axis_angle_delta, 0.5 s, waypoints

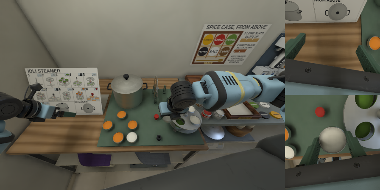R 419 -199 136, 24 -2 -97, -7 -100 0, 55. L 531 304 163, 46 -22 -86, -43 -90 0, 110. Base. Head -12 45. Camera 164 -17 573, 69 -15 -71, -21 -98 0

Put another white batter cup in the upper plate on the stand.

right position: -1.2 -7.9 -1.1; rotation: -0.03 0.02 -1.00 7.0; gripper: 4.5
left position: 0.0 0.0 -0.1; rotation: 0.48 0.85 0.20 0.1
base: 0.0 0.0 0.0
